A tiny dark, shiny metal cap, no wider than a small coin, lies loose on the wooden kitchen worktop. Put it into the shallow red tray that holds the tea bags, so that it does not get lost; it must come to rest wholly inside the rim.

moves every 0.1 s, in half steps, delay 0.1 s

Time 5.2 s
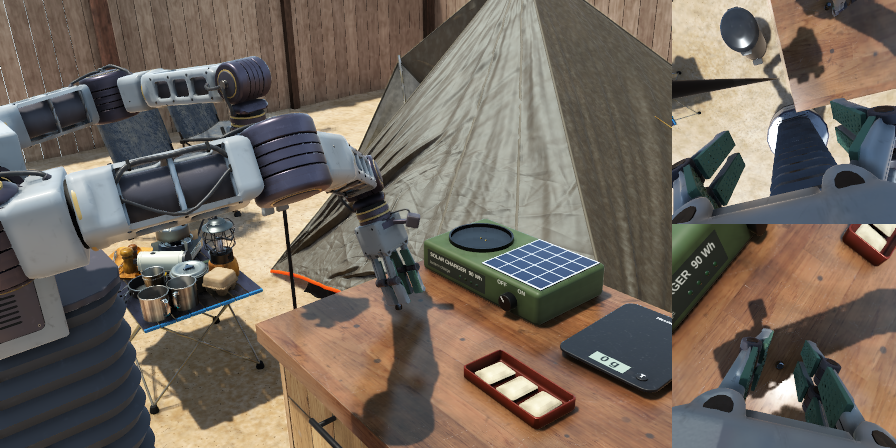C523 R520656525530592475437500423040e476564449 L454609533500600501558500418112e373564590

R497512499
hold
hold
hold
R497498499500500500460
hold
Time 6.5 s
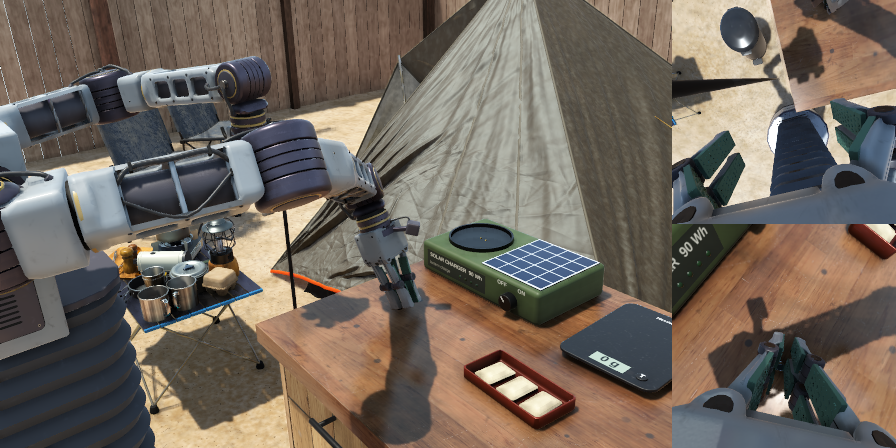C523 R520659525530592475437500423012e476566449 L454609533500600501558500418112e373564590

R499462496500502500500
R503442491500506500500
R510436478500508500500
R524442452500510500500
R537458427500510500500
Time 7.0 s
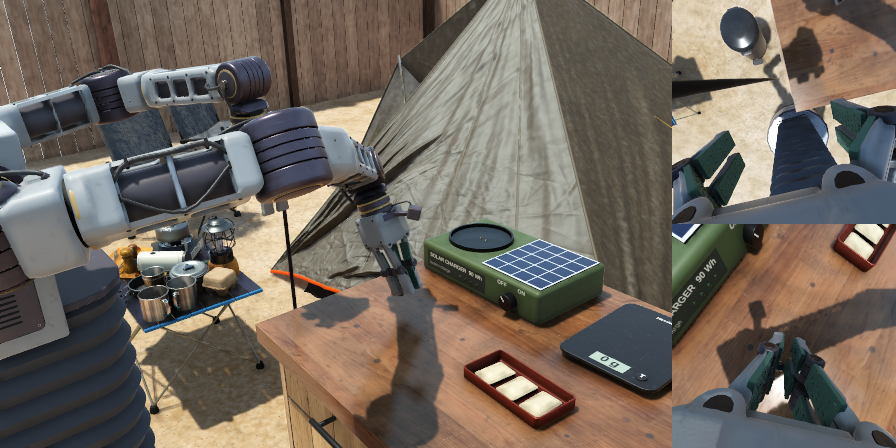C523 R521649523530592475434501425012e477561446 L454609533500600501558500418112e373564590

R544478412500512500500e515488444
R548492408498512501500e510490448
R548496408498510501500
R548496408498510501500
R546496409500510500500
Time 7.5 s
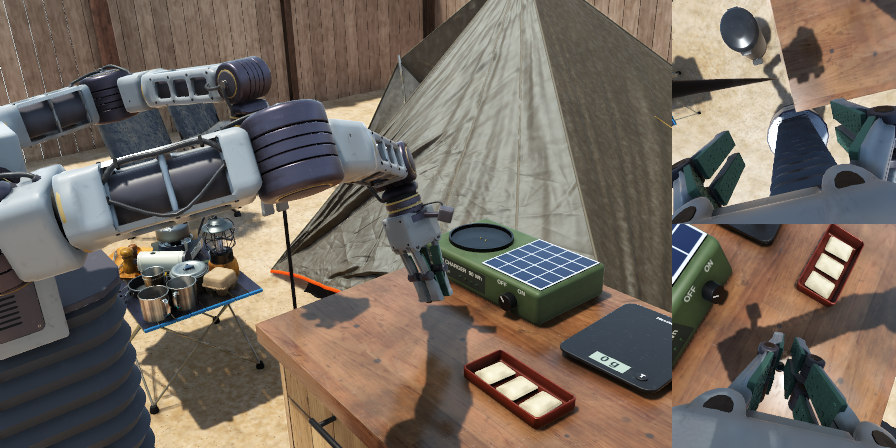C523 R533644502527592472427500431012e481556429 L454609532500600501558500418112e373564590

R548496408500510500500
R546498409500512500500
R546498411498512501500e503526451
R546498411497510499500
R544502412499510498500
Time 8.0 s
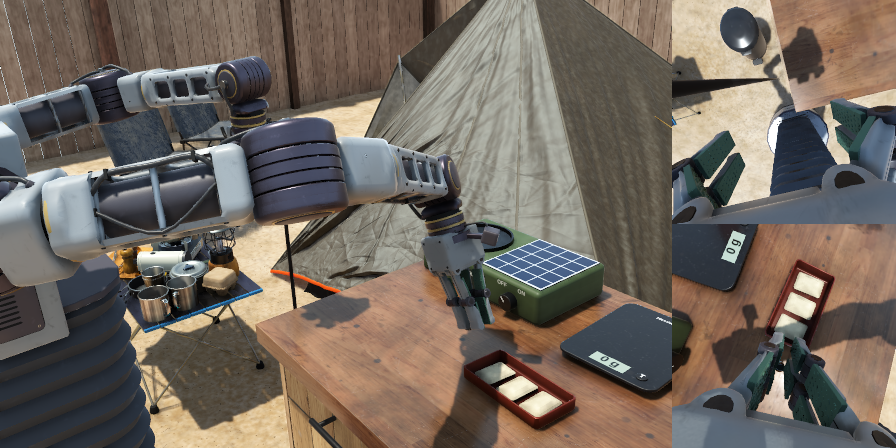C523 R546644478524592469421500439012e482558413 L454609532500600501558500418112e373564590

R539508426499510498500
R528518444500510500500
R515524468500508500500
R504522486500506500500
R499512496499504498500
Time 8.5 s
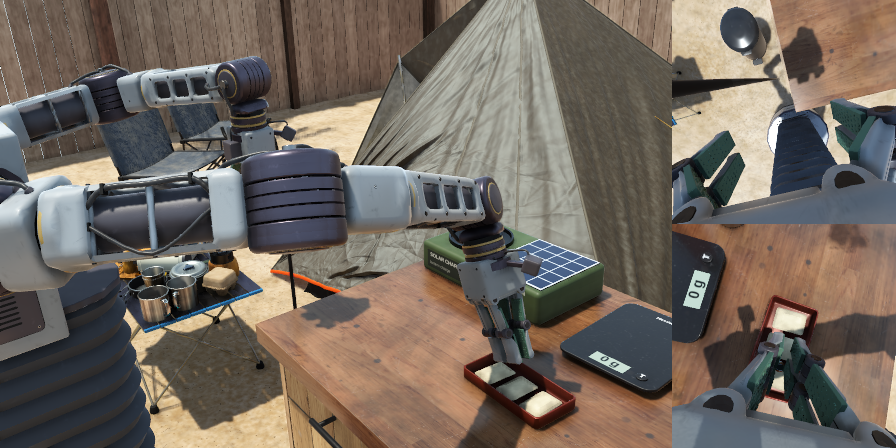C523 R556648460521592467416500446012e482562405 L454609532500600501558501418112e373564590

hold
hold
hold
hold
R497510503
